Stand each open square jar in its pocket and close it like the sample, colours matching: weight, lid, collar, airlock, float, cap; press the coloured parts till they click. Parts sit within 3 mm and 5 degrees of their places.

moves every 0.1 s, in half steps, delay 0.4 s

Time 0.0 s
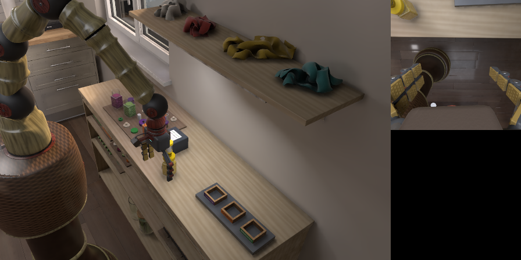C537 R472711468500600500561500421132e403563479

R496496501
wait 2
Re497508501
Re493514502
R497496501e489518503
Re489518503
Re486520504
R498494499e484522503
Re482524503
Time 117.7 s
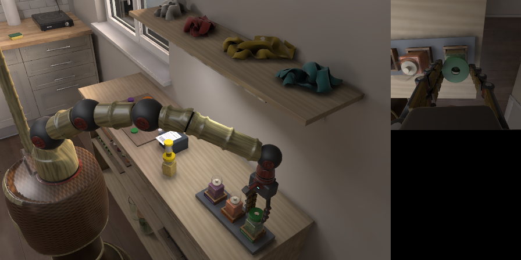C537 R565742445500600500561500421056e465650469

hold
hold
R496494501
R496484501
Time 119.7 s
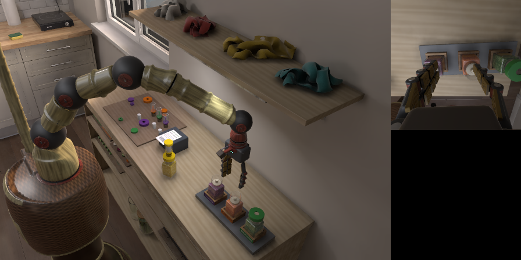C537 R544734483500600499561499421076e447620489

R440494605
R440494606
R440492606
R440492606
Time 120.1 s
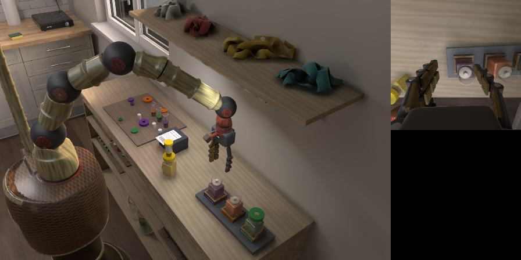C537 R532733505500600499561499421076e439613499

R440494605
R440496606
R440496606
R440498606
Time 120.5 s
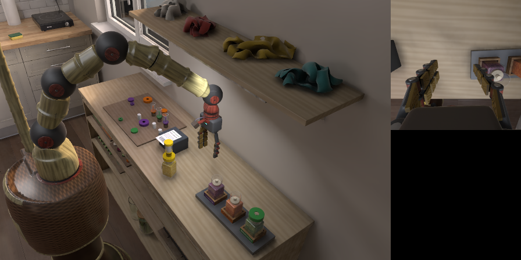C537 R520733526500600499561499421076e431608508

R440500605
R440502605
R441502603
R443504601
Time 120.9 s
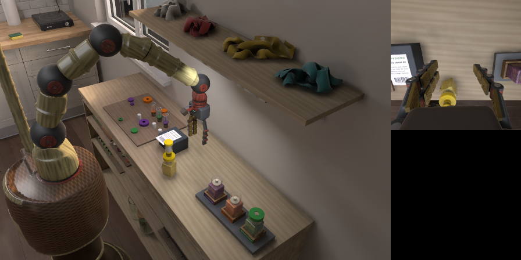C537 R508732548500600499561499421076e425606516

R445506598
R445508598
R447506598
R447508598
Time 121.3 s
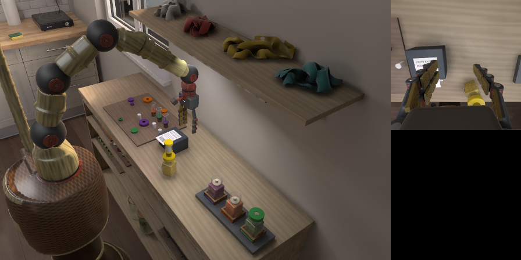C537 R497733570501600499561499421076e420606525

R445512598
R444512599
R443514601
R443512601
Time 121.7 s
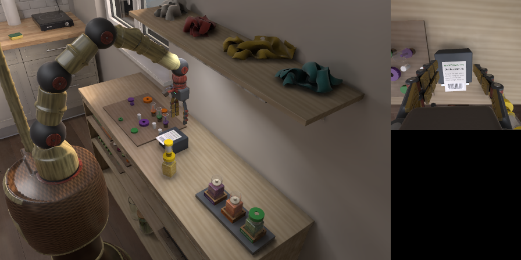C537 R486735590501600499561499421076e416607535

R441514601
R441514601
R443514601
R443512601
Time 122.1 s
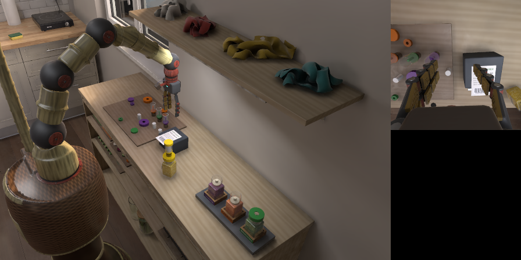C537 R474738611501600499561499421076e413612546

R443512601
R443514601
R443512601
R441514601
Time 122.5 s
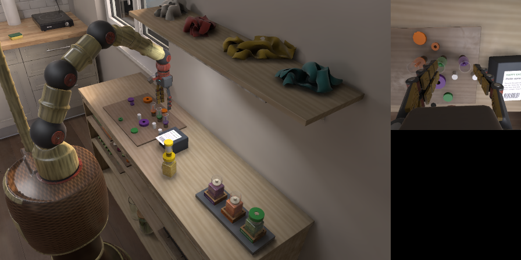C537 R463742632501600499561499421076e410618558

R441512601
R443516597
R448518594
R451524585
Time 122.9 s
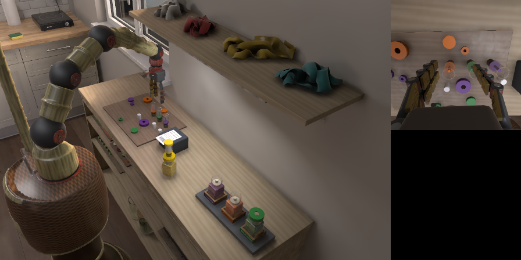C537 R451745654501600499561499421076e406627571

R456528576
R463532561
R472534548502500501500
R481534532
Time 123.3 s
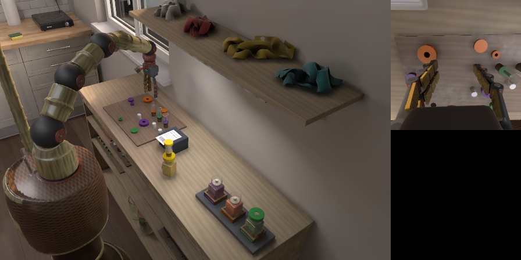C537 R440749674501600499561499421076e402640584

R487532519
R494524506
R497514501
R499504496
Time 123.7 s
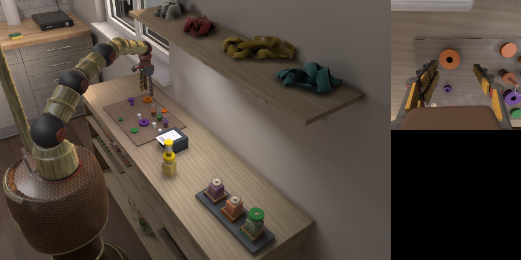C537 R432756689500600499561499421076e399656593

hold
hold
hold
hold
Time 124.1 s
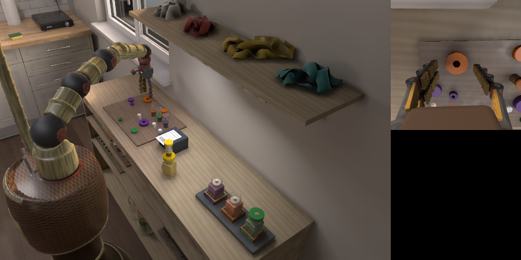C537 R431762692500600499561499421076e398662595

hold
hold
R501496492
R503496491
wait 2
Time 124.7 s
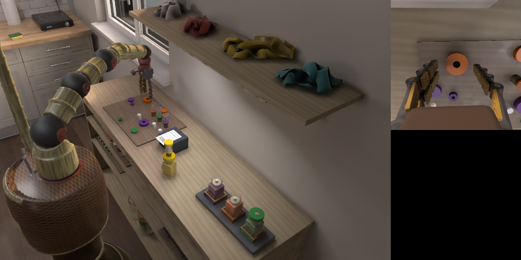C537 R431763692500600500561500421076e398662595

hold
R499508496
R501522496
R501532496
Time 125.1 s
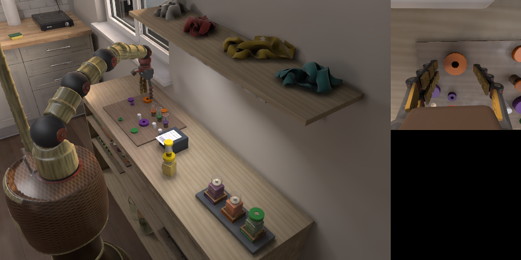C537 R431763691500600500561500421076e399662595

R501530498500500500464
R499520497
R499512496
hold
hold
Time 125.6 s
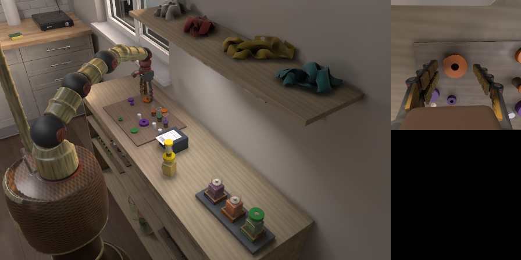C537 R432767691500600500561500421076e399665596

hold
R497496495
hold
hold
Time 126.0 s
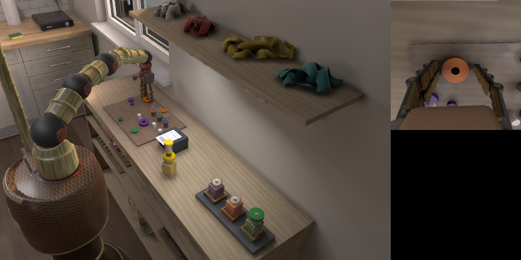C537 R432771691500600499561499421074e399667596

hold
R499480496
R500464494
R503442491
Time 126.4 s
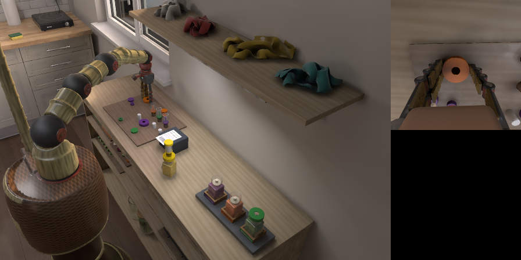C537 R432771691500600500561500421057e399667596

R506434483
R509432473
R513436466
R520444458
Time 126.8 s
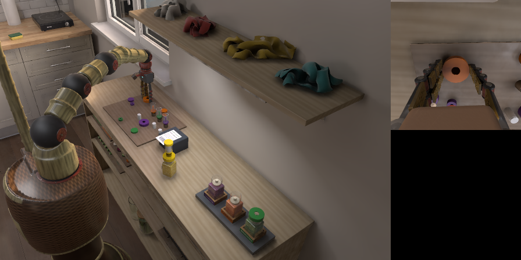C537 R432768691500600500561500421056e399665596

R524448453
R527458444
R530462436
R536470428500500500500
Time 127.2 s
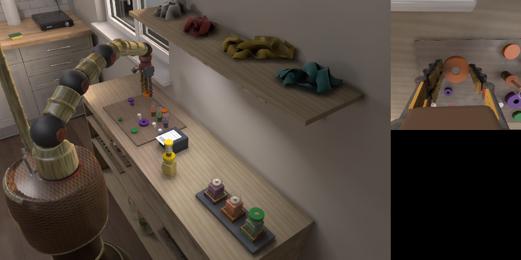C537 R433756687500600500561500421056e399654592

R538474422
R543480413
R548484406
R553488397
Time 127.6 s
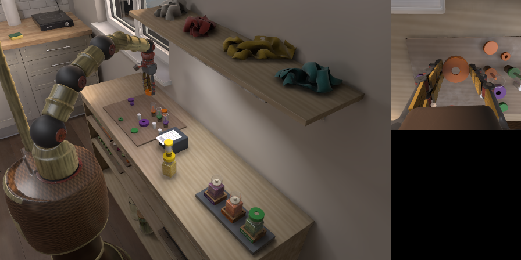C537 R439748677500600500561500421056e401641584

R554490394
R555490392
R555490392
R556488394
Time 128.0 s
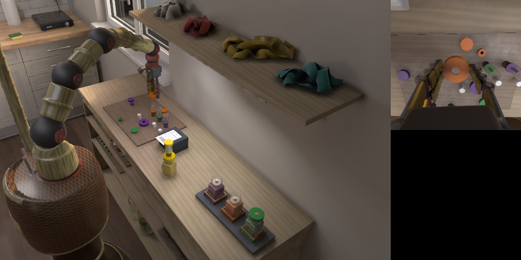C537 R448744661500600501561500421056e405629574

R556488394
R554490394
R555490392
R555490392
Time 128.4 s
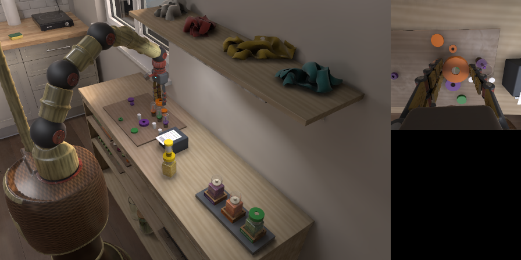C537 R459743639500600501561501421056e409620562

R556490394
R554490394
R554488394
R555490392
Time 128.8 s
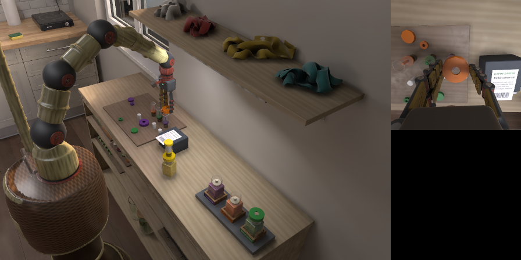C537 R470741618500600501561501421056e413614550

R556490394
R556490394
R556490394
R555490392
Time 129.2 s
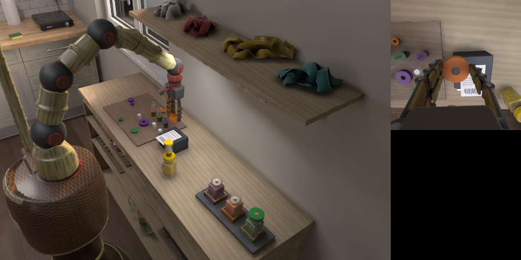C537 R481740597500600500561501421056e416610539

R555490392
R554490394
R553490395
R553490395
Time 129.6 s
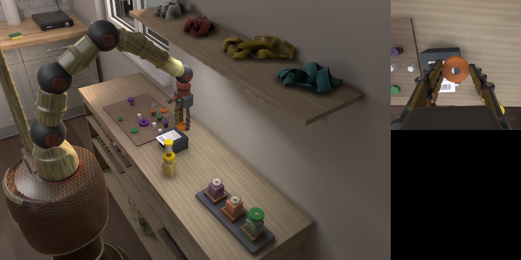C537 R493738576500600500561501421056e420608529

R554490394
R554490394
R553490395
R553490395
